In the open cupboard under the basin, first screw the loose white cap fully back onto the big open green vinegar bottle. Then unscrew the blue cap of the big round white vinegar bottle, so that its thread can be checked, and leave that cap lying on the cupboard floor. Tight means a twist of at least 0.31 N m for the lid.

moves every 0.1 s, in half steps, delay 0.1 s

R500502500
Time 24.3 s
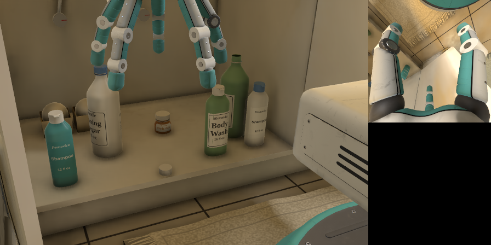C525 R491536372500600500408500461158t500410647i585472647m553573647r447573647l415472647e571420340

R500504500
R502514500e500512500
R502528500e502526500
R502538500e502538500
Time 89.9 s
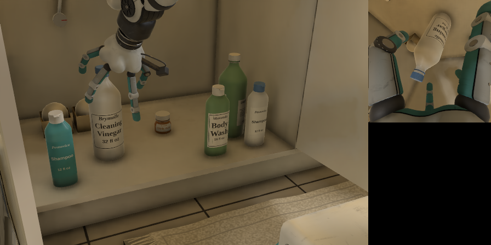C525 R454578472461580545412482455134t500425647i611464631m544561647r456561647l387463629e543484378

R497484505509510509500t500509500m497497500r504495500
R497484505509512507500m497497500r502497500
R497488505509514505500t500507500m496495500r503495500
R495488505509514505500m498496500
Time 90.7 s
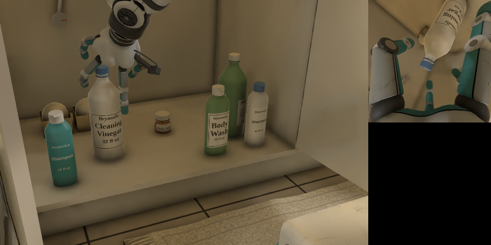C525 R452572475464571561407478470110t500439647i611464631m538552647r462552647l387463629e541483375

R493490507504516501500t500506500m496494500r503496500
R491490507505516503500t500503500m497496500r502496500
R491494507505516503500t500504500m497496500r503496500
R493494507504516501500t500504500m497496500r503496500
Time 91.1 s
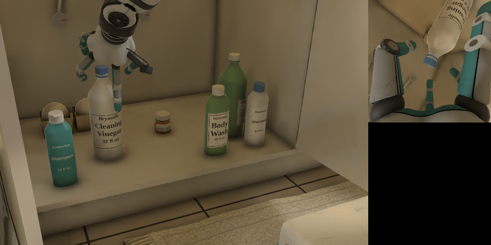C525 R450569477471568568404477482098t500445647i611464631m534547647r466547647l387463629e538485374

R491496507504516501500t500505500m497496500r503496500
R489496508506516501500t500505500m497496500r503496500
R493498507504514501500t500507500m496495500r504494500
R495498505502510502500t500509500m495493500r505492500
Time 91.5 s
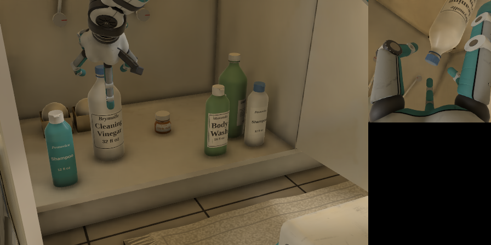C525 R448569479478566572403477492088t500450647i611464631m531543647r469543647l387463629e535488375

R496498503502506502500t500505500m493491500r506491500
Rt500506500m497496500r503496500
R500500502m497496500r504496500
Rt500504499m498498499r502498499l501500501
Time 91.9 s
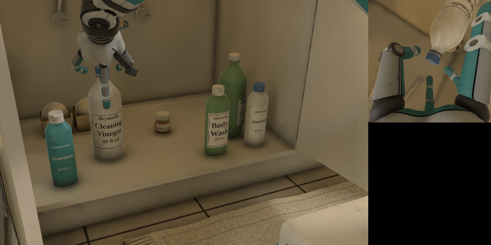C525 R448568479481565574403477495071t500458647i611464631m526535647r474536647l387463629e534489375

Rt500507498i499500500m496494498r505494498l504501504
Rt500500499i502499498m499498500r501498500l500499500
Rt500498501i503499497l499500499
Ri503499498
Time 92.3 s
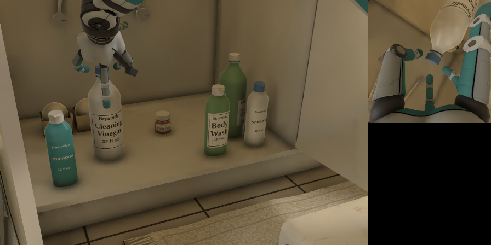C525 R448569479481565574403477495062t500463646i609464633m523532646r477532646l388463630e534489375

Ri503499497
Rl498499498
Rl497499497
hold
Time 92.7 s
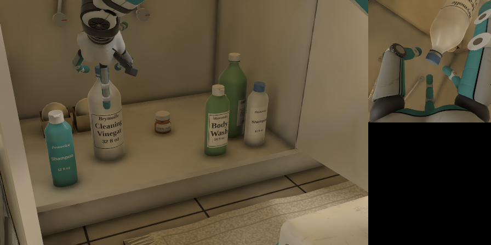C525 R448568479481565574403477495065t500460647i613463629m524533647r476533647l389464631e534489375

R500504502t500504500m498497500r502497500l499500499
R499510506t500506500m497496500r503496500
R497510506t500509500m495494500r505494500
R499504504t500510500m494492500r506492500l498499498
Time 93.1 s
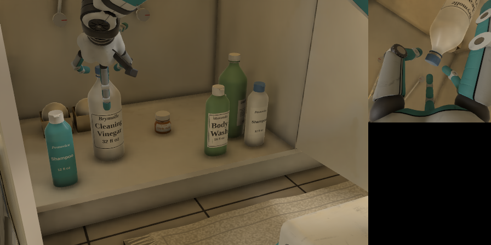C525 R447570480481565574403477495058t500464647i613463629m522530647r478530647l389464631e533490376

Rt500511500m493491500r507491500
R502502500t500506500m493490500r507490500
Rt500506500m497495500r503495500
Rt500504500m497495500r503495500
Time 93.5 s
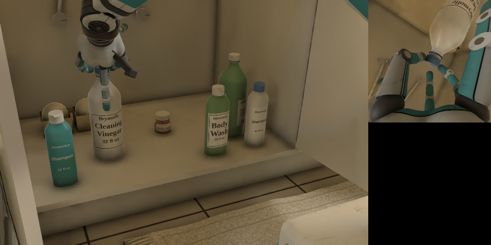C525 R447570481481565574403477495035t500475647i613463629m515520647r485520647l388464630e533491376

Rt500505498i499500501m498498498r501498498
Rt500507496i495502504m496495496r503496497l503501502
Ri494502505l506502505
Ri494502505l508503506
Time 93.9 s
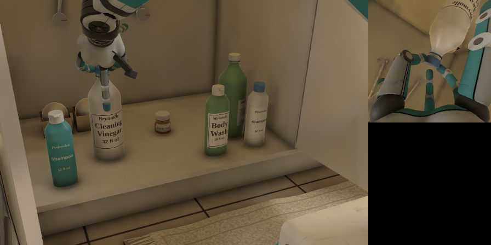C525 R447570481481565574403477495028t500478646i609465632m513520646r488516645l392465634e533491376

Ri494502505m498494498l506502504
Ri494502505l503501502
Ri494502505
R500498498i494502504l499499499
